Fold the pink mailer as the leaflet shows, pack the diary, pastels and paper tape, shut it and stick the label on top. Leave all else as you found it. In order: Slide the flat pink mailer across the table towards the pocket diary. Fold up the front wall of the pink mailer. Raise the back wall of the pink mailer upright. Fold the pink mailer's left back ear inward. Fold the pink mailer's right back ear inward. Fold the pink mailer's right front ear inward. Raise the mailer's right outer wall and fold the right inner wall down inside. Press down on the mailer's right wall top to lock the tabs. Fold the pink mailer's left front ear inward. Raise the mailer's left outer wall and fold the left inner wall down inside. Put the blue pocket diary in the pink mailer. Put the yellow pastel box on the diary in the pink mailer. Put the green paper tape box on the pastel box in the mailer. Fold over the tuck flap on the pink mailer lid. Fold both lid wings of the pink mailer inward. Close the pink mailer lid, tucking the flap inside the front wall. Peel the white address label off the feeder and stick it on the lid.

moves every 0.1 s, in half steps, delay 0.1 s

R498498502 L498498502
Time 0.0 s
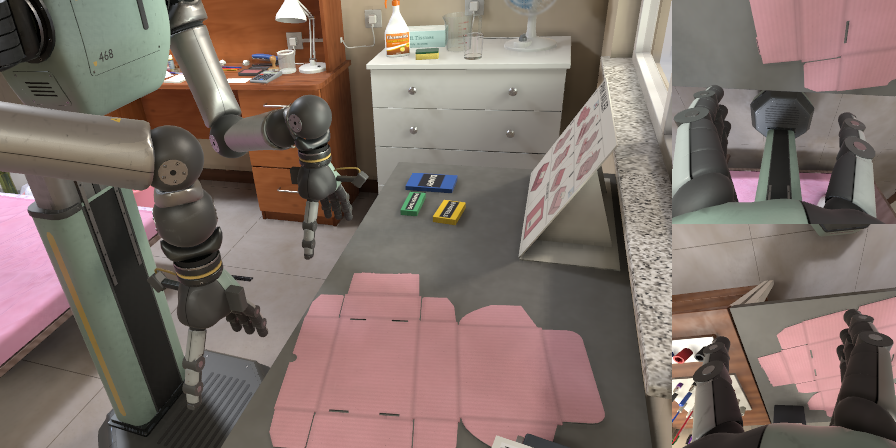C529 R450637397500600500536500593126t500425645i523574647m500574647r477574647e385535379 L484639484500600500464500407126t500576645i523426647m500426647r477426647e430611552

R504494518500482496500t500503500i500496500m500496500r500496500 L506492520498482498500t500496500i500504500m500504500r500504500
R514486542498452492500t500507500i500493500m500493500r500493500 L518484548494452494500t500492500i500508500m500508500r500508500
R522478564496426488500t500510500i500490500m500490500r500490500 L528478576488426492500t500490500i500510500m500510500r500510500
R529474580494410484500t500511500i500490500m500490500r500490500 L533472592484410492500t500489500i500510500m500510500r500510500
R529472586490402482500t500509499i500490499m500490499r500490499e522486506 L537470598480402494500t500491500i500510500m500510500r500510500
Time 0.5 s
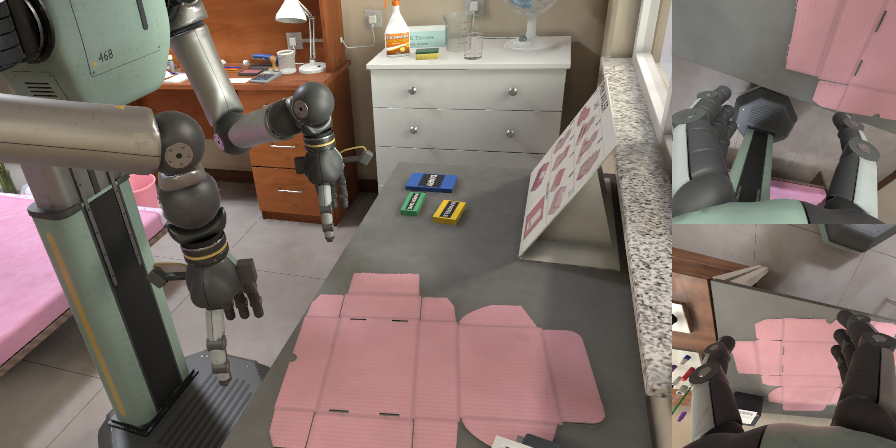C529 R454634406507600500496500600114t500433646i523565647m500565647r477565647e387535379 L488636496506600494504494400114t500567645i523435647m500435647r477435647e431612560

R531472586486396482500t500507499i500489499m500489499r500489499e528482506 L539468600478396496500t500492500i500511500m500511500r500511500
R529474582484400482500t500506500i500489500m500489500r500489500 L537470594478402500500t500494500i500511500m500511500r500511500
R526476576484410484500t500506500i500489500m500489500r500489500 L535472588478410502500t500494500i500511500m500511500r500511500
R522480566484424486500t500507500i500489500m500489500r500489500 L528476574480424502500t500494500i500511500m500511500r500511500
R518484552486440488500t500509500i500489500m500489500r500489500 L522480560484440502500t500493499i500511500m500511500r500511500
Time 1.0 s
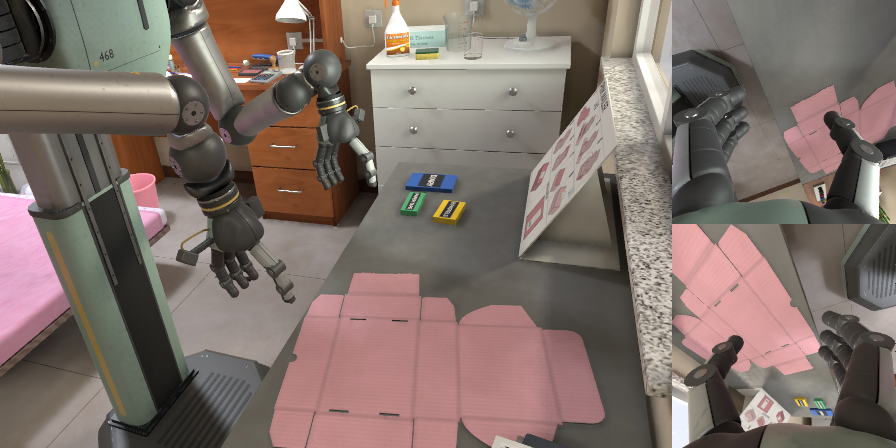C529 R463627428524597500420520557088t500442645i523549647m500549647r477549647e394531382 L499628521517597483580477445088t500557646i523451647m500451647r477451647e429614578

R510490532490464494500t500509500i500488500m500488500r500488500 L512488536490464500500t500492499i500511500m500511500r500511500
R504494512496484498500t500510500i500488500m500488500r500488500 L504494516496486500500t500490500i500512500m500512500r500512500
Rt500510500i500488500m500488500r500488500 L500498502500498500500t500490500i500512500m500512500r500512500
Rt500510500i500495500m500495500r500495500 Lt500490500i500506500m500506500r500506500
Rt500510500i500495500m500495500r500495500 Lt500490500i500505500m500505500r500505500
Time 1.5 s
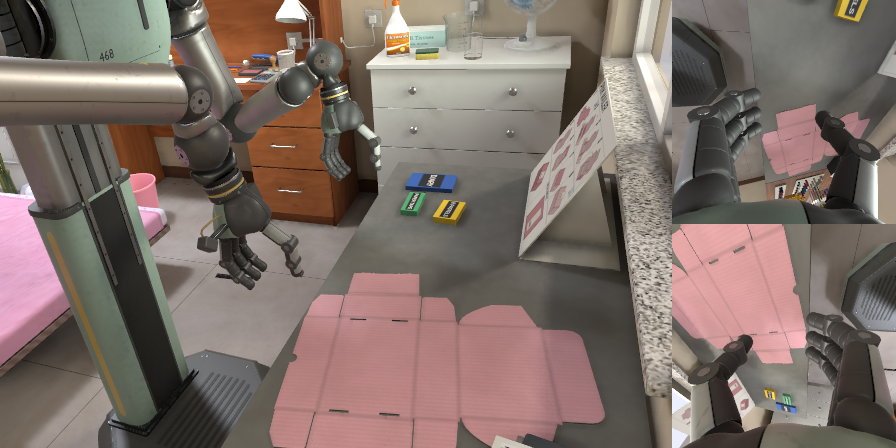C529 R465626434528596500410526536060t500454645i523532647m500532647r477532647e398531383 L501625527520596481591474466060t500546645i523467647m500467647r477467647e428614582

Rt500510500i500497500m500497500r500497500 Lt500490500i500504500m500504500r500504500
R498498504t500511500i500497500m500497500r500497500 L498498504t500489500
R496496504t500503499i500498500m500498500r500498500 L496498504t500497499i500503499m500503499r500503499
Rt500512498i500493499m500493499r500493499 Lt500489497i500507498m500507498r500507498
R498498502t500502500i500499500m500499500r500499500 Lt500498500i500501500m500501500r500501500
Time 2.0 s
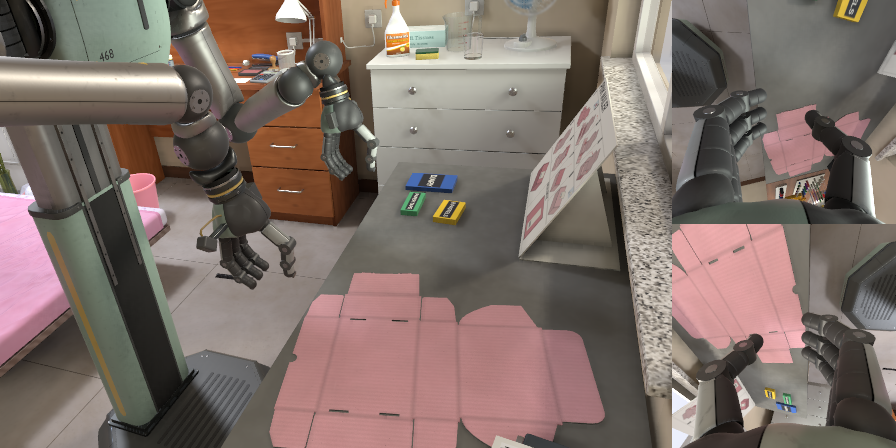C529 R465625434528596500410526536044t500466645i523528647m500528647r477528647e398531383 L501625527520596481590474466044t500534645i523472646m500472646r477472646e428614582

Rt500503500i500499500m500499500r500499500 Lt500499500
Ri500503500m500503500r500503500 Lt500492499i500502500m500502500r500502500
Rt500501500i500502500m500502500r500502500 Lt500498500i500498500m500498500r500498500 B499499500
B494491502
L498498502t500502501 B486478505
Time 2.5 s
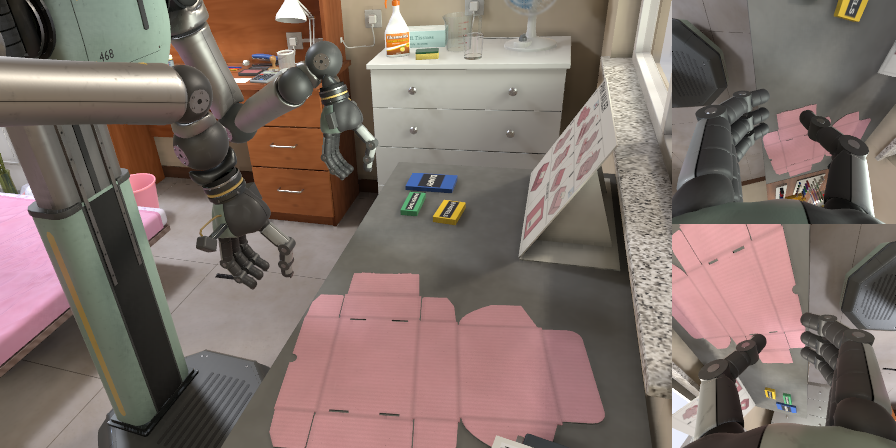C529 R464626434527596500410525536040t500470645i523528646m500528646r477528646e397531382 L500626527520596481591474466036t500528644i523474646m500474646r477474646e427614582

B478466507
B475462507
B478466506
B485477504
hold
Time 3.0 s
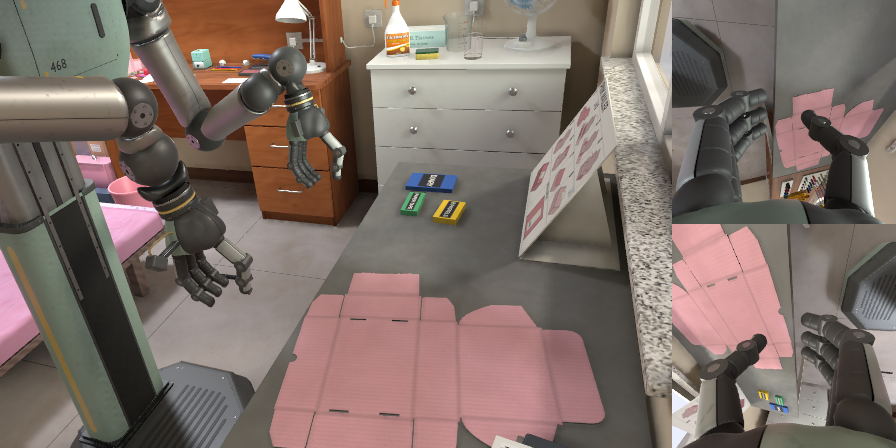C529 R448625423528596501410526534040t500470645i523528646m500528646r477528646e385531372 L482624517521596482591474468039t500530645i523472646m500472646r477472646e411614573

hold
hold
hold
hold
hold
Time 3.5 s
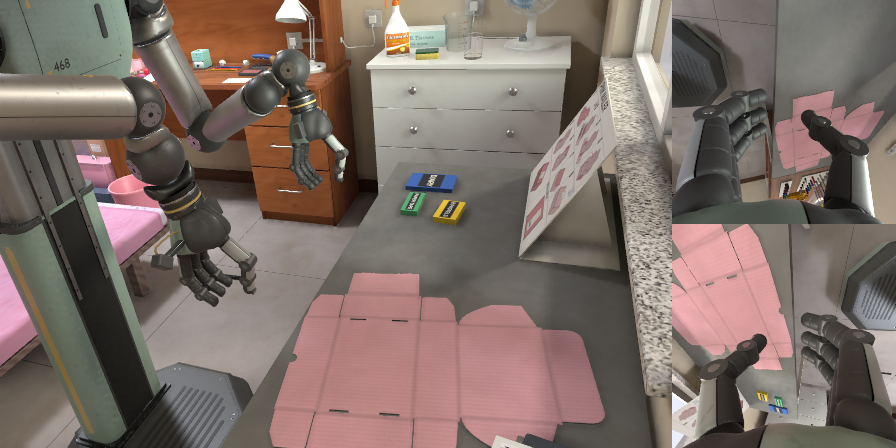C529 R450626424527596501409525534040t500470645i523528646m500528646r477528646e384531371 L484626519520596481591474468039t500530645i523472646m500472646r477472646e409614571

hold
hold
hold
hold
hold
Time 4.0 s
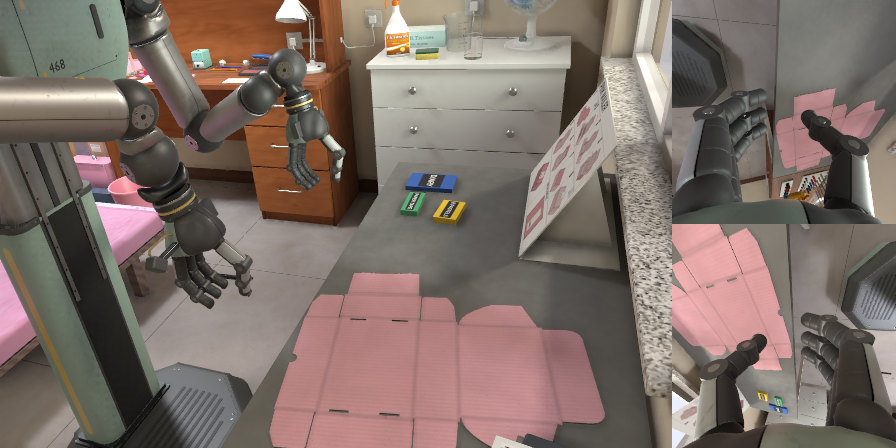C529 R449625424527596501409526534040t500470645i523528646m500528646r477528646e384531371 L483626518521596482591474468039t500530645i523472646m500472646r477472646e409614571

L498496498502504498500
L504496492504510494500
L512494484506518490500
L518490476510528486500
L524486468514540482500
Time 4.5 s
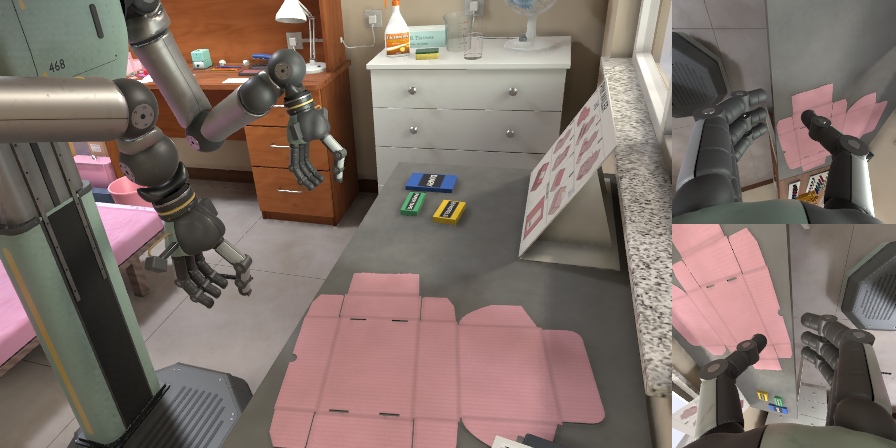C529 R449625424528596501410526534040t500470645i523528646m500528646r477528646e384531371 L485625515524596483586471458039t500530645i523472646m500472646r477472646e410613571

L528482458518550476500
L532478446520558472500
L534474436524566468500e540488482
L534470424530574464500e546484482
L533466416536580460500e544482480
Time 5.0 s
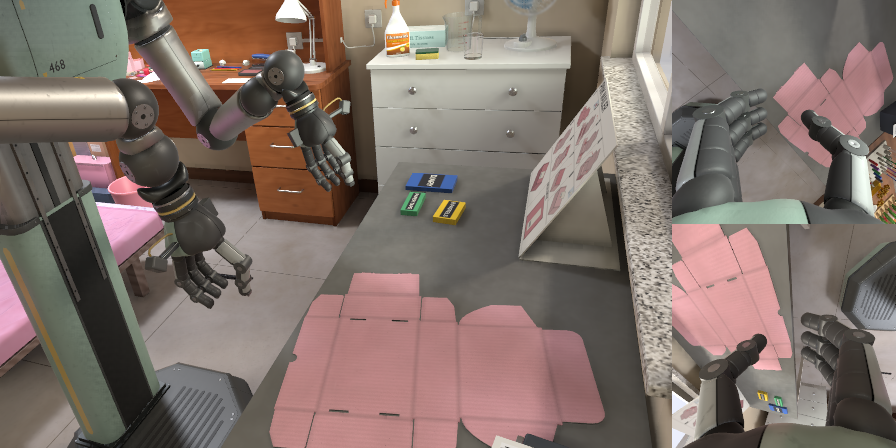C529 R449625423528596501409526534040t500470645i523528646m500528646r477528646e384531371 L495619500540591485543468416039t500530645i523472646m500472646r477472646e419611567

L529460404540588456500e544480476
L523458394544594452500e546478476
L515460388548598448500
L505464382554602446500
L491468378560604442500
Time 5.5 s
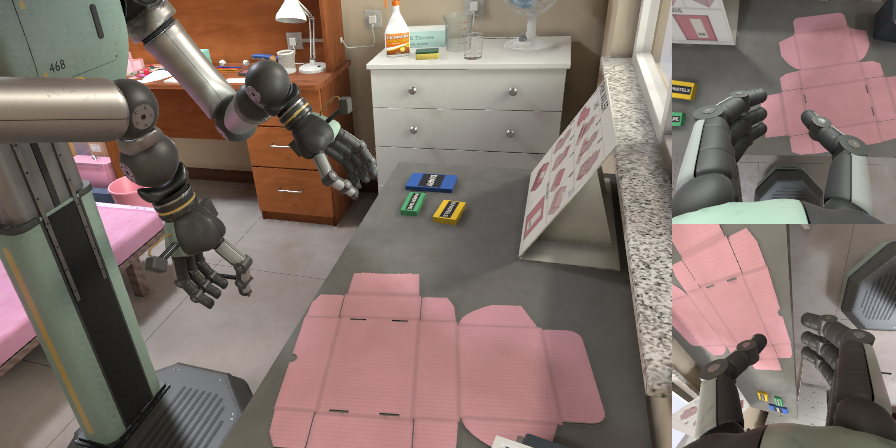C529 R449625423528596501409526534040t500470645i523528646m500528646r477528646e384531371 L502609471562575477454510412039t500530645i523472646m500472646r477472646e432604561

L479476380564604440500e550462476
L471488386566604440500e544464476
L461502390570606438500e544462476
L455518404572606436500e542458480
L451532420574602438500e540456482
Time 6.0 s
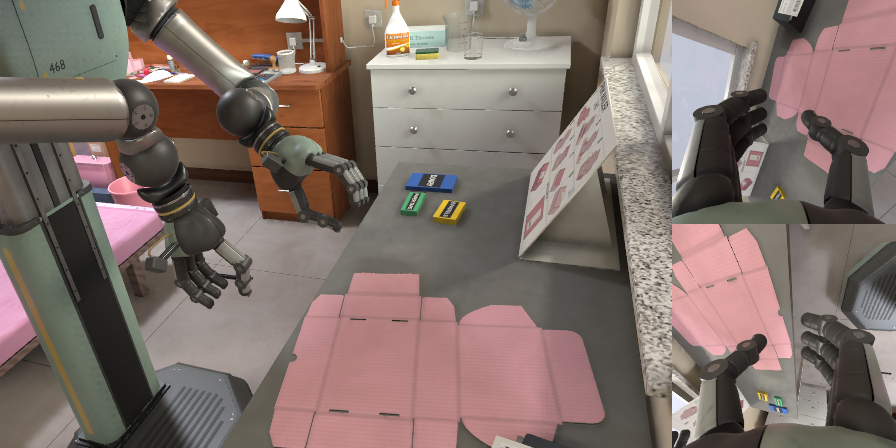C529 R449626423528596501409526534040t500470645i523528646m500528646r477528646e384531371 L495605439567559454437577507039t500530645i523472646m500472646r477472646e447593555

L446548434578604438500e542450478
L444560450578604440500e540446474
L448572468580604441500
L458580492582600443500
L474580520580594449500
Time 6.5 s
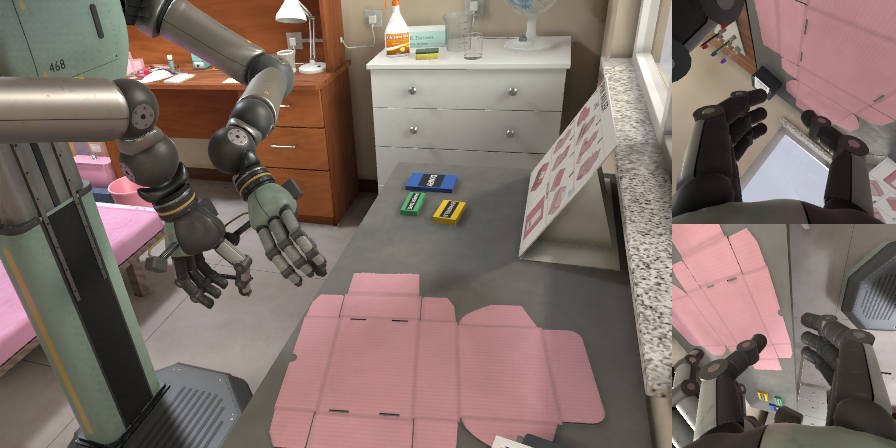C529 R449625423528596501410526534040t500470645i523528646m500528646r477528646e384531371 L481622424549564441532549581039t500530645i523472646m500472646r477472646e458578548

L494576546578586458500e530434470
L510568564576580464500e526432470
L526556576572570470500e520438472
L537542582566560476500e516446476
L543528586560552480500e512450478
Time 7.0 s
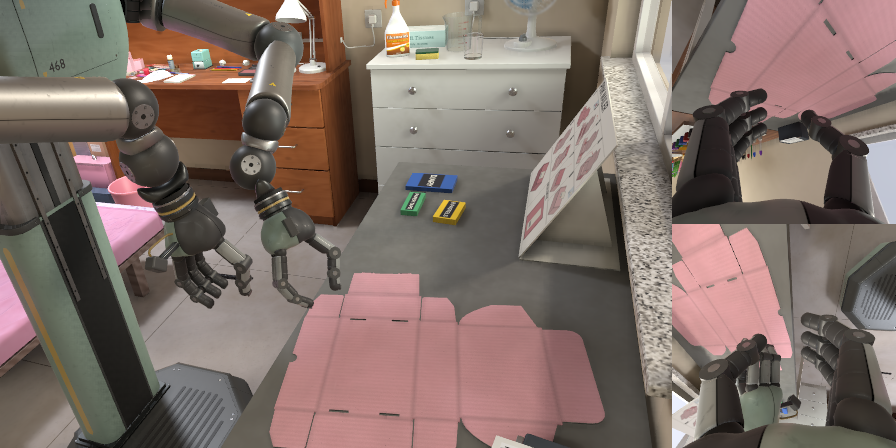C529 R449626423528596501409526534040t500470645i523528646m500528646r477528646e384531371 L484642442539585465590473534039t500530645i523472646m500472646r477472646e467558540

L543516582554542484500e510454482
L540506574546534488500
L536500566540526492500
L530496554532518494500
L520496538522512496500
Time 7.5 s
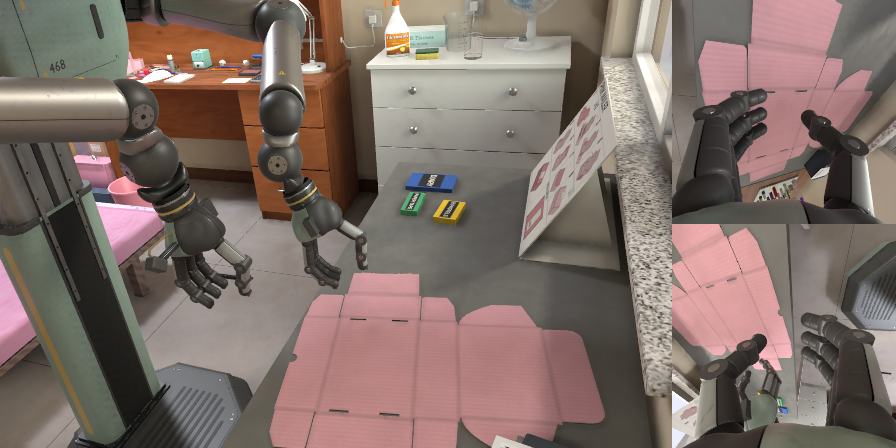C529 R449625423528596501409526534040t500470645i523528646m500528646r477528646e384531371 L495645460541590488590458493039t500530645i523472646m500472646r477472646e469550537

L512496524512508498500
L504496512
L500498504502500500500
L498498502
hold
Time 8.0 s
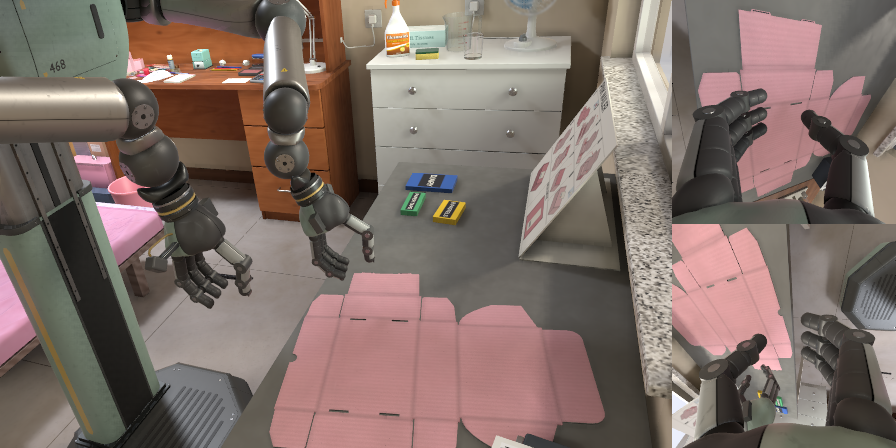C529 R449625423528596501409526534040t500470645i523528646m500528646r477528646e383531371 L497644464542591493589458485039t500530645i523472646m500472646r477472646e469548536

hold
hold
R524520478496496496500 L498506502
R552542452494492494500 L496516500
R572558430492490492500 L498522500
R584564421490490488500 L498522498
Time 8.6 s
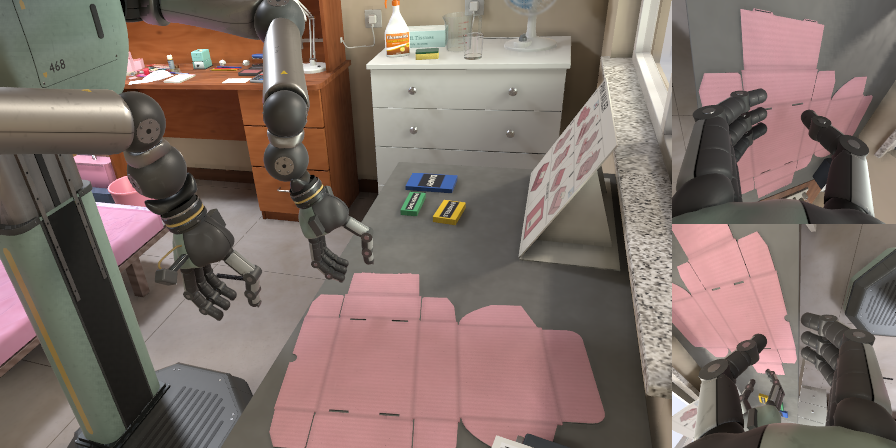C529 R455630418530596500409528531040t500470645i523528646m500528646r477528646e384533371 L497646464542591493589458485039t500530645i523472646m500472646r477472646e468549536

R587568417490488488500e526532516 L496522500
R583568419490488488500e534532522 L496524502
R576566430490490488500e538534526 L498526502
R564564440490492490500e536538528 L496528500498500500500
R542558460494494492500 L496530502
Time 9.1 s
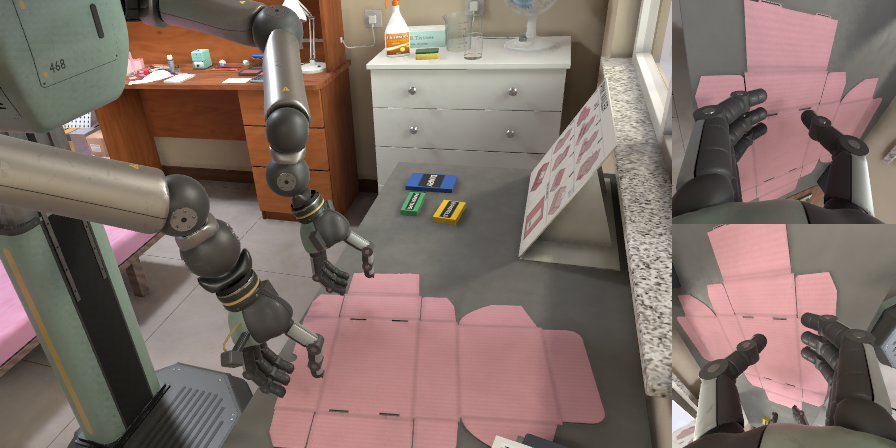C529 R478649396538592495410539519040t500470645i523528646m500528646r477528646e391542376 L496653463542591493589458485039t500530645i523472646m500472646r477472646e467553534

R522552480496496496500 L498532502e490516486
R510546494 L498536502
R502540502 L498538502
R496530502 L498530504
R496514504 L498516504
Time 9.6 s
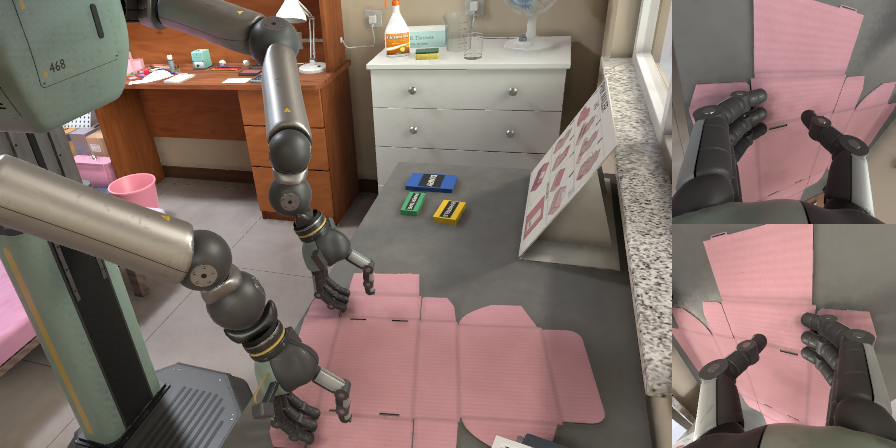C529 R484664390541591493410542514040t500470645i523528646m500528646r477528646e396551381 L496663463542591493590458486039t500530645i523472646m500472646r477472646e465558532

R492512516500504500500 L500512514500502500500
R488510530500506500500i500503501m500503501r500503501 L502510528500506500500r500497501
R478508550500508500500m500505502r500505502 L502510548500508500500i500496502m500496502r500496502
R470508566500510500500i500506502m500506502r500506502 L500508564502510500500i500495502m500494502r500494502
R464508578500512500500i500507502m500507502r500507502 L498508574502512500500i500493502
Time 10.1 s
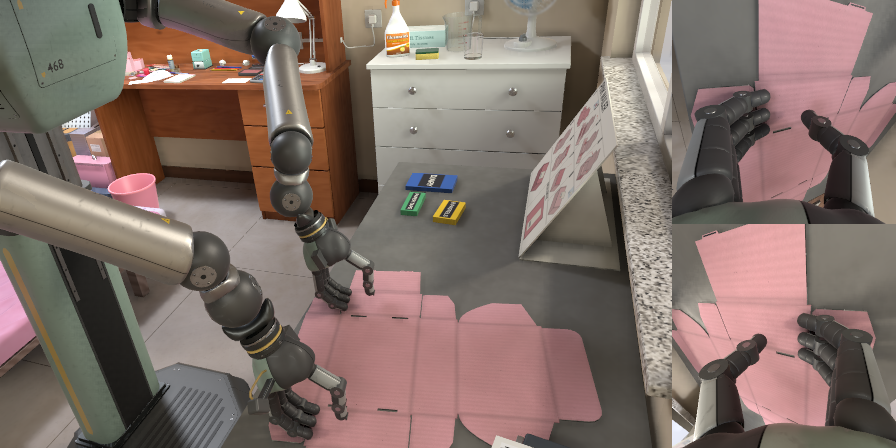C529 R482664394542590491411543518036t500470645i523524645m500524645r477523645e396552381 L496664467541591491589458483035t500530645i523476645m500476645r477476645e466558537

R461508584500514502500i500507502m500508502r500508502 L500508578500514500500i500492502m500492502r500492502
R459510588500514502500i500508502m500508502r500509502 L501510580500514500500m500492502
R461510588500514500500i500509502m500509502 L498510578502514500500i500491502m500491502r500492502e512482568
R463510582502512500500m500509503r500510503 L498510574502514500500r500491502e508482562
R466510574502512502500i500509503m500510503r500510503 L498510566500514500500i500491502m500491502e504486558
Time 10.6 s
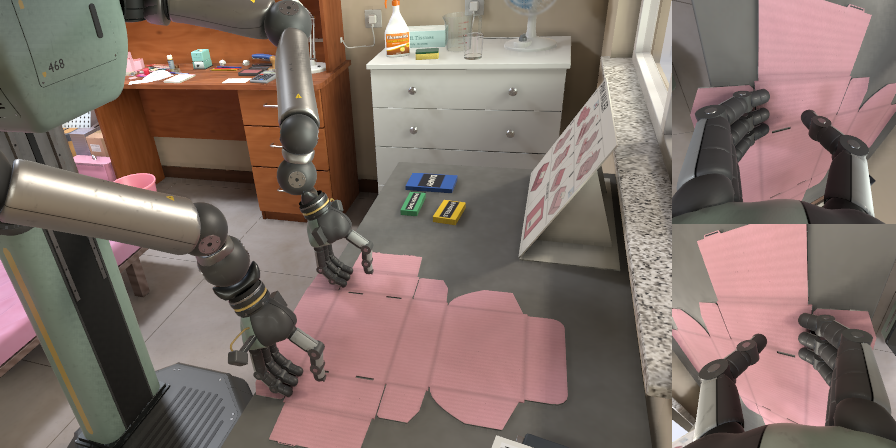C529 R473664416541590486414543529037t500470645i523525646m500525646r477525646e397555384 L496664486540591486586458472037t500530645i523475646m500475646r477475646e471553556

R470510566500510502500i500510503m500510503r500511503 L498512558500512500500i500491502m500491502r500491502
R474510556500508500500m500510502 L498510550502508500500i500491502m500491502r500491502
R482498538i500510502m500510502 L498498534502504500500i500490503m500490502
R490484518m500510502r500511502 L498482516m500490502r500491502
R494466506m500508501 L498466506502502500500
